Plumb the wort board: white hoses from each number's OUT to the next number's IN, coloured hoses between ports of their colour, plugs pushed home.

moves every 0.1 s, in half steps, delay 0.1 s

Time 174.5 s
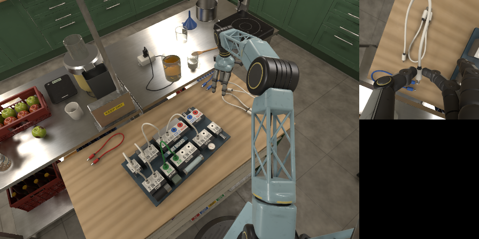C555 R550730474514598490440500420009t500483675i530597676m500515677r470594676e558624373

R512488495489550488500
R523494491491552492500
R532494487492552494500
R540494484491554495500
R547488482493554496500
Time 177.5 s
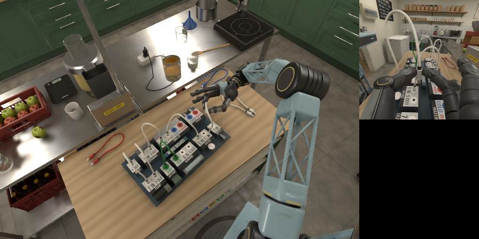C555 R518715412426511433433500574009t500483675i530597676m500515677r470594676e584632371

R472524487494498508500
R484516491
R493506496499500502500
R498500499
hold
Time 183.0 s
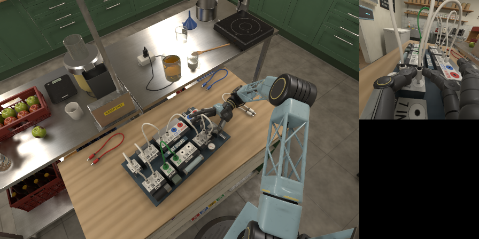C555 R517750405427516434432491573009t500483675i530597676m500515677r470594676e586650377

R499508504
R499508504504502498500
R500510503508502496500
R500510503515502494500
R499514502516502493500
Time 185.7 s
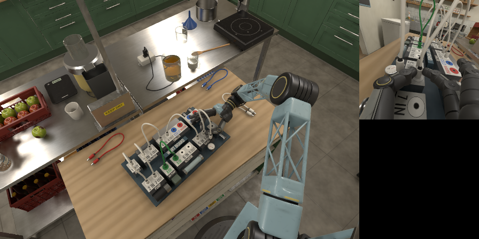C555 R518753406427524436433486572012t500482675i530597676m500517679r470594676e586647376

R538478529501500496500t500500499m500500499
R550474521509496489500t500496500i500509495m500503499r500510495
R559472505518490481500t500491501i500516491m500507500r500516492
R572470492529482475500t500490501i500516490m500508500r500522488
R584466487536476470500i500514490r500516490
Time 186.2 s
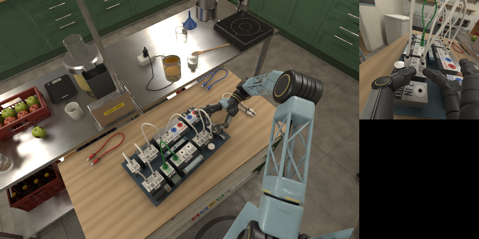C555 R528748410430533436430487570016t500480675i530605672m500519677r470602672e587641374

R589466484543474468500r500514490
R585466483546470470500i500508494r500509492e466376440
R578468482547466475500r500507494e466384438
R568472484546464476500m500501500e469394435
R557478485545460480500i500505496
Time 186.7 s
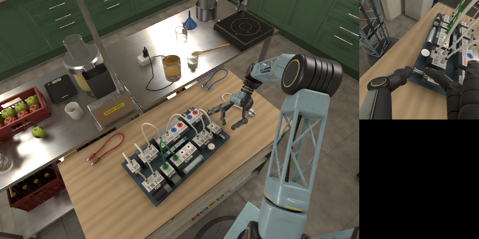C555 R549741406457570442413485546030t500472675i530617664m500525678r470622659e581613361

R546480486543456486500i500505495r500501499
R532486490540452492500i500505495
R525488492539450497500i500505496
R516492493534448500500
R509494495531446503500
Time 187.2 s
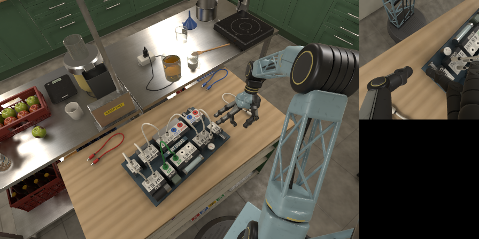C555 R562736404485592465401484499030t500472675i530622660m500526678r470624657e577591343

R504498495527446505500i500502498
R501498496526446509500
R492500494524446512500
R482500490526448516500
R466502485529452522500
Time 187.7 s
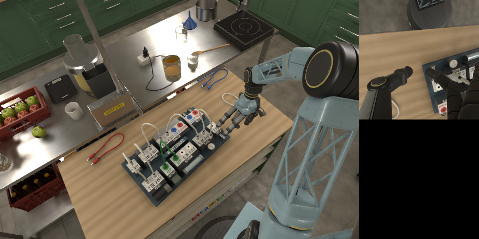C555 R562736403492598481413484454030t500472675i530625657m500526678r470624657e579585336

R454502480529456527500
R445502475528466532500
R442506475524474533500
R437506473524478536500e578514472
R424508470525480542500e588528480
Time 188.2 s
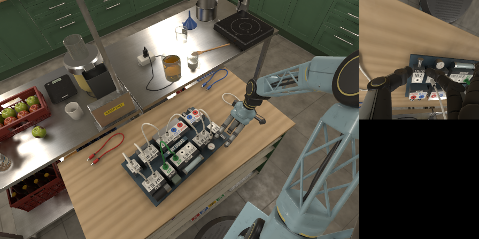C555 R549737398471596501441483421031t500472675i530625657m500526678r470624657e594583325

R419508469525482545500e609548485
R428508474521486541500e631574490
R443508484514492533500e623582496
R458510494508496522500e593574505
R470510498504498514500e558554509
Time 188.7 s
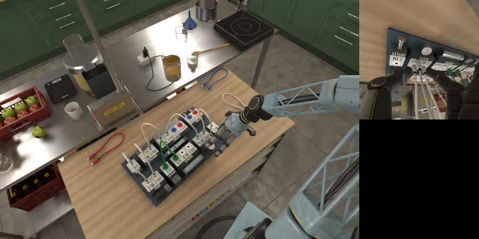C555 R531738393444582512457483411031t500472675i530625657m500526678r470624657e619597323

R486506501e529530506
Re513512503
R500500500
hold
R496504502t500502500m500498500
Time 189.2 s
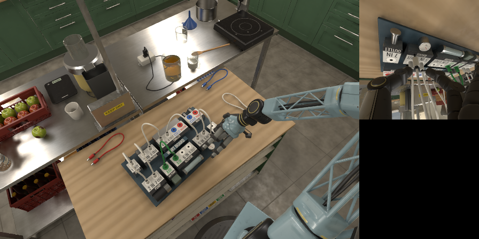C555 R528739393440579512458482411031t500472675i530625657m500526678r470624657e623601324

R489508507t500504500m500496500
R483512511501500498500e496514520
R483514511t500504500m500496500e499518520
R486512507t500504500m500496500e500516516
R492506504t500504500m500496500
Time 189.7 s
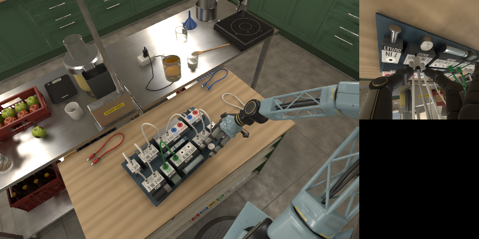C555 R525742395441579513458483411023t500476675i530625657m500522678r470624657e622603327

Rt500504500m500496500
Rt500504500m500496500
Rt500504500m500496500
Rt500504500m500496500
Rt500504500m500496500
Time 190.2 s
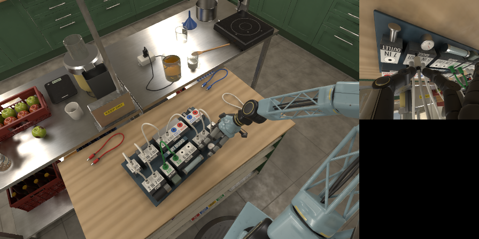C555 R524743395441580513458483411011t500482675i530625657m500516678r470624657e622604328

Rt500504500m500496500
Rt500504500m500496500
Rt500499500m500495500
Rm500498500
Rt500509496i500497502m500486494r500498502
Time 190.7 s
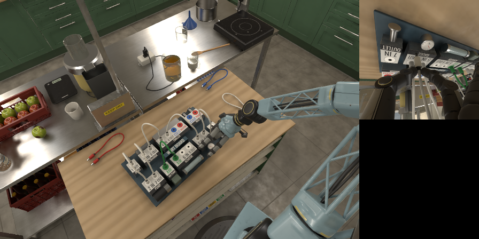C555 R524742395441579513458483411006t500484676i530625657m500513679r470624657e622604328

R503498500t500521491i500493506m500471484r500495504
R508492499500500497500t500531484i500493506m500458472r500493506
R518486497500502494500t500531483i500492506m500456470r500492506
R533488489497502487500t500531483i500492506r500492506
R544490479497498479500t500531482i500492506m500455469r500492506
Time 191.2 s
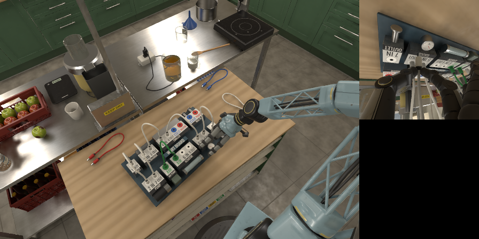C555 R526741395442581513457483411003t500485675i530618663m500512678r470618662e621602326

R538482467495488472500t500532482i500492505m500454468r500492505
R523470457494480469500i500492505r500492505
R513462453496478468500i500492505r500492505
R506466458501482474500i500492505r500492505
R497480469506498490500i500492505r500492504
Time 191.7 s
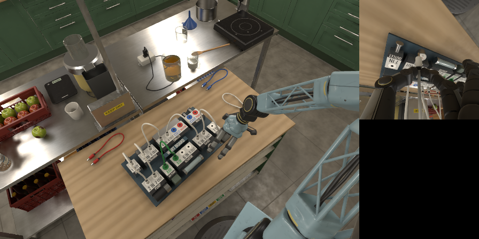C555 R535736386460592505464490407003t500485675i530606671m500512678r470606670e602584319

R478496479510514503500i500494503r500491504
R444510477514522514500r500493504
R409518468517522520500
R391518458516520521500i500498501
R388514456513514519500i500497501
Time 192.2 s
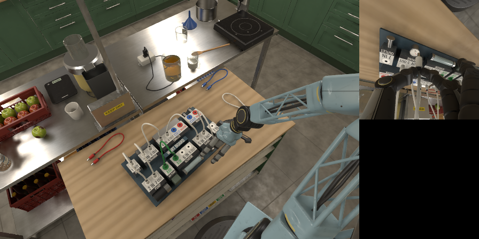C555 R524735379459590518455497411003t500485675i530597675m500512678r470596676e597579315

R387510457513510516500r500499500
R396510465510508513500e464518556
R414508478507506511500e465520554
R431506495505502507500e466518547
R440504512
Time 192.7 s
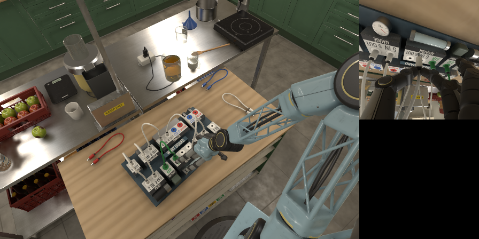C555 R498738371451582530446499416003t500485675i530594676m500512678r470594677e588582327

R447506523
R458504525
R472502518
R486500507
hold
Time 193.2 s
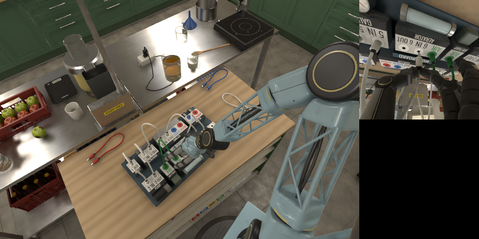C555 R486739376450581531446500416003t500485675i530594676m500512678r470594676e578584335

hold
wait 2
R500500500
R503504500
R504508501
R504510501
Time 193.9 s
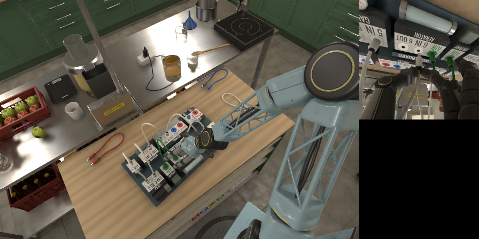C555 R486739376450581531446500416003t500485675i530594676m500512678r470594676e578584335

R500510503
R497510503
R493510505
R493508505
R493508505
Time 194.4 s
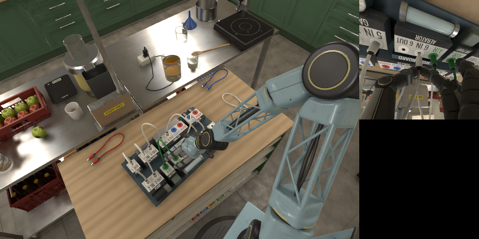C555 R486742377450581531446499416003t500485675i530594676m500512678r470595676e579587339

R495508503
R499510502500500500500
R501512498
R505514497500502500500
R505516497500502500500m500454469
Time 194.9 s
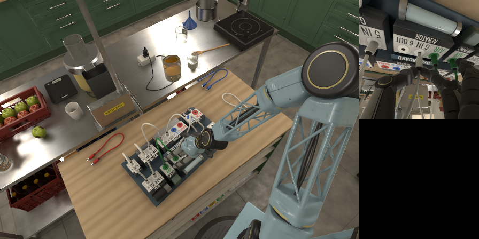C555 R486743377449580531447498415003t500486675i530594676m500512677r470596675e580589340

R504520498
R500522500
R497500500t500531483
R496498502
hold
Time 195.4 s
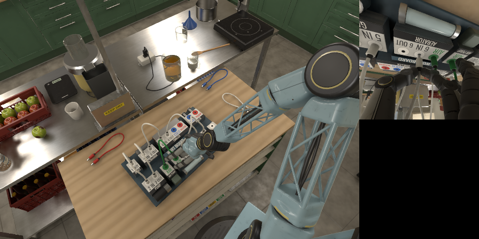C555 R487743377449580531446498416003t500486675i530594676m500512677r470595676e581589339

R499502502500500500500
hold
hold
hold
R501494498
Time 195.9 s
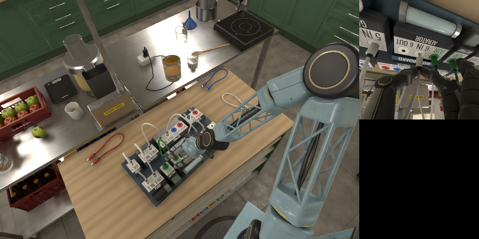C555 R486743377449580531446498416003t500486675i530594676m500512677r470595676e581589340

R501490498
R500488497
R498488499
hold
hold
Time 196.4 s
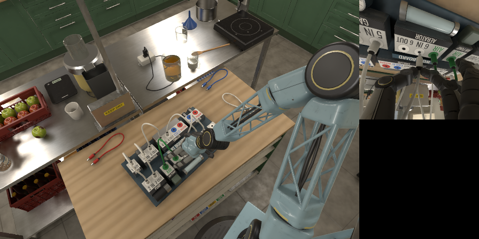C555 R486741377449580531446498416003t500486675i530594676m500512677r470594677e580587337

R500500500
hold
hold
R504502498
R507506498
R503508500
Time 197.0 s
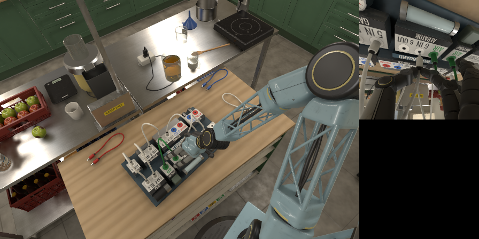C555 R487741376449580531446498416003t500486675i530594676m500512677r470594676e581587338

R497508503
R493508505
R495506503
R495506503
R493508502
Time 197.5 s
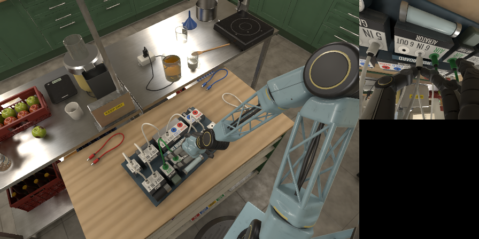C555 R486743377449580531446498416003t500486675i530594676m500512677r470594676e580589340

R496508502501500498500
R500506497
R502508494
R505510494501500498500
R503512497
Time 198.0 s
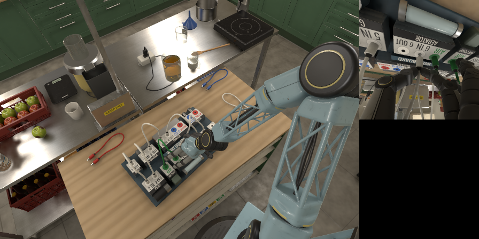C555 R486744377449580532446499416003t500486675i530594676m500512677r470594676e579589341

R501514498
hold
hold
hold
hold
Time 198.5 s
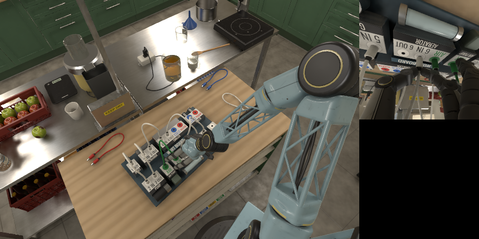C555 R486745377450580532446500416003t500486675i530594676m500512677r470594676e579590342

R500512500
R500520500
R498526499
R498530499e502526528
R497528500
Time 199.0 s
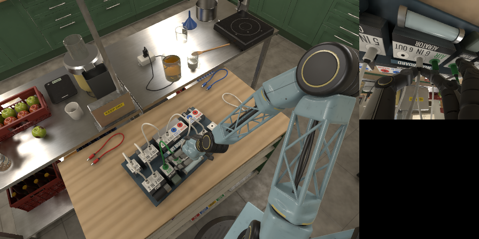C555 R486747377450580532446500416003t500486675i530594676m500512677r470594676e579592344

R499532502
hold
R498528499
R498518499
R498504499
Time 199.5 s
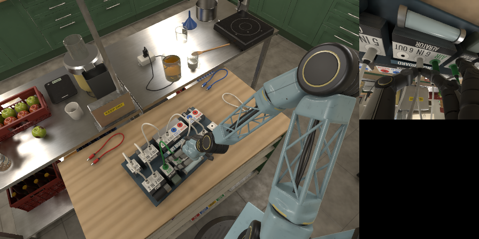C555 R486747377449580532446500416003t500487674i530594676m500513677r470594676e580592344

R498494499
R498488499
R498488499
hold
hold
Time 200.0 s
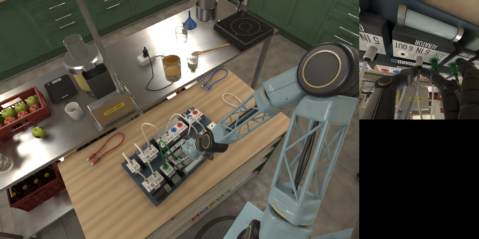C555 R486746376450581532446499416003t500486675i530594676m500512677r470594676e579590342

hold
hold
hold
Re488488493
Re479484490
R500494500e476482488
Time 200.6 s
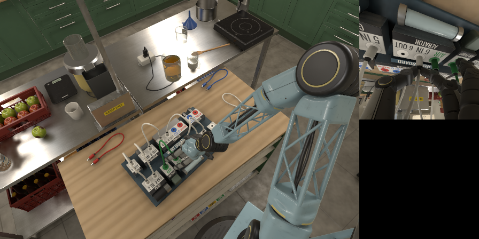C555 R486746377450580532446500416003t500486675i530594676m500512677r470594676e576589342

Re479484488
Re478486489
Re478486489
Re478486489
Re478486489
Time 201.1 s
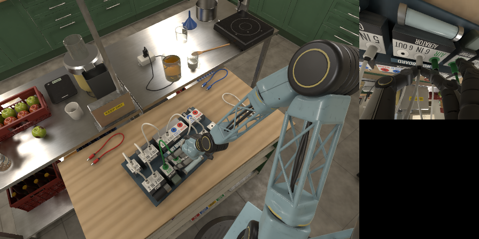C555 R486746377450580532446500416003t500486675i530594676m500512677r470594676e571586340

R501496498e478486489
Re478486489
Re478486486
Re476486488
Re476486488
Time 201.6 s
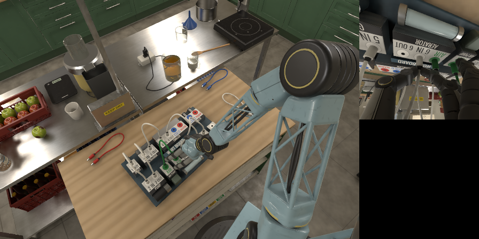C555 R486746377450580532446499416003t500486675i530594676m500512677r470594676e565584339

R503496500e478488489
Re476488488
hold
Re475488489
Re470486486
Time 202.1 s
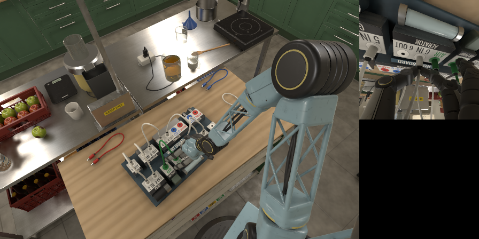C555 R486746377449580532446499416003t500486675i530594676m500512677r470594676e560582337

Re469488487
Re475488487
Re473488488
Re472490487
Re472490487
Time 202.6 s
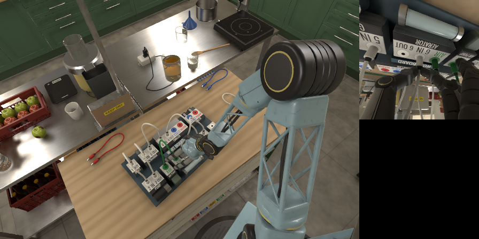C555 R486746377449580532446499416003t500486675i530594676m500512677r470594676e553580335

Re472490487
Re472490487
Re472490487
Re470492486
Re470492486
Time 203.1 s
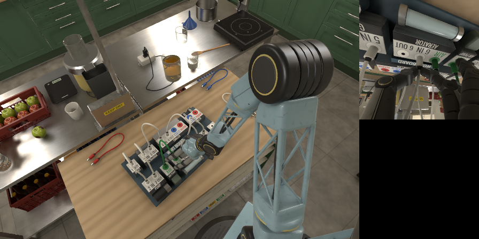C555 R486746377449580532446499416003t500486675i530594676m500512677r470594676e547579333

Re469492487
Re471492488
Re469492487
Re470494486
Re470494486
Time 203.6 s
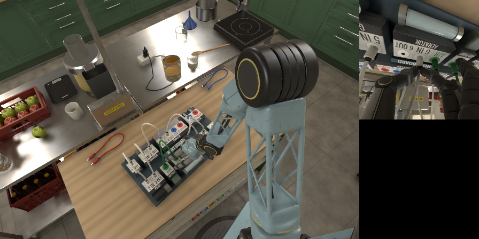C555 R486746377449580531447499416003t500486675i530594676m500512677r470594676e539578331

Re470494486
Re468494486
Re468496486
Re469496484
Re470496486
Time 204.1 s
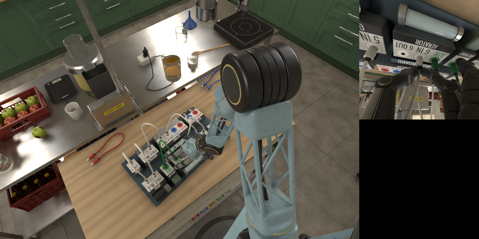C555 R486746377449580531447499415003t500486675i530594676m500512677r470594676e530577328

Re469498487
Re468498486
Re468498486
Re468500486
Re468500486
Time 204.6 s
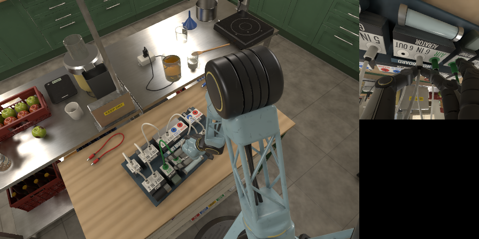C555 R486746377449580531447500415003t500486675i530594676m500512677r470594676e522577326

Re466500485
Re466502485
Re466502485
R500498500500502500500e466502485
Rt500530483m500454470r500501500e468504486
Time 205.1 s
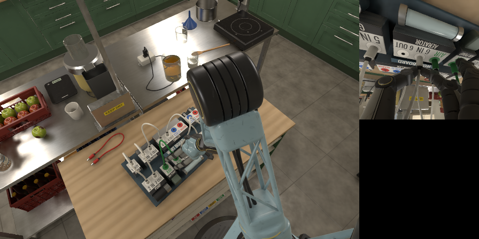C555 R486746377450580532446499416003t500486675i530594676m500512677r470594676e513578323

R500502500t500521489i500508496m500466480r500508496
R501508498t500503497i500520489m500490494r500520489
Rt500490500i500520488m500509500r500522487
R504502498t500488501i500516490m500512501r500522485
R509492492t500487502i500515489m500513502r500522484
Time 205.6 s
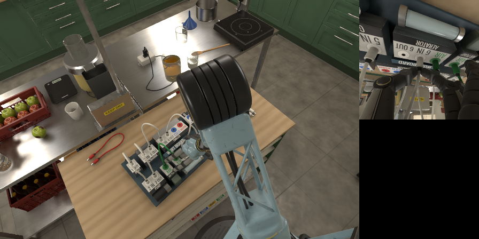C555 R486746377450580532446500416009t500483674i530612667m500515676r470604672e510579322

R520480483t500493501m500508501r500524481
R534464471t500498501m500502501r500526478
R548452465497496500500m500499500
R556454471494498492500r500502498
R555460475490498487500r500496504
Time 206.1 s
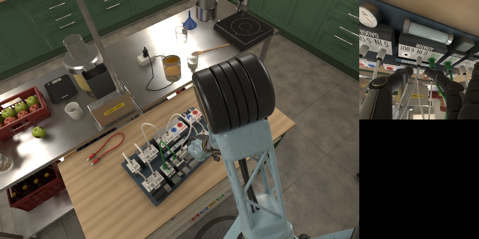C555 R494739371450581532446500416027t500474676i530624657m500524678r470629652e517574316

R552462481489498483500r500496505
R551464483487498481500
R543472489488498480500e525474445
R535478493488498480500e503484456
R529482496488498480500e491490464
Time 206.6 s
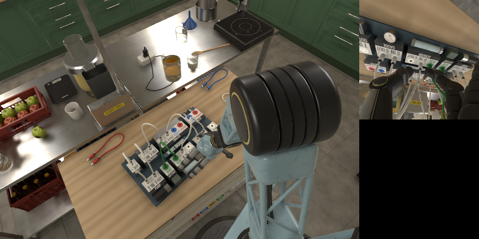C555 R507730366462590522448499415026t500474676i530624657m500524678r470624657e530564301

R531482497488498480500e489492467
R531482497490498481500e482494469
R531482494488498480500e476496472
R532482496487498476500e472498477
R534482497486496473500e470502480
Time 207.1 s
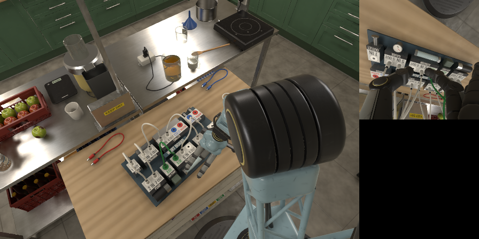C555 R516725364480597511449499414026t500474676i530624657m500524678r470624658e526562291

R534482497486496473500e466504485
R534480497485496474500e461506488
R534480500486496473500
R533482501486496473500
R531482500486494473500
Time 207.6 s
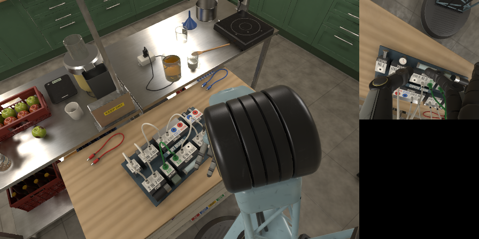C555 R525720363501600499453499412026t500474676i530624657m500524678r470624658e517563288

R533482499485494472500e422524497
R533480501486494470500e389538493
R530478502487492468500e370552490
R530476502486492467500e364562491
R531476503486492467500e367572493
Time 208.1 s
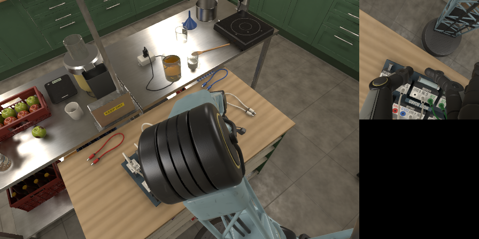C555 R533715363523597489458500409026t500474676i530624657m500524678r470624658e499569287

R528476508487490468500e371580491
R526474509489486470500e376586490
R525472508489486470500e381592489
R521468512490484471500e387598486
R515460520490478471500e392604477
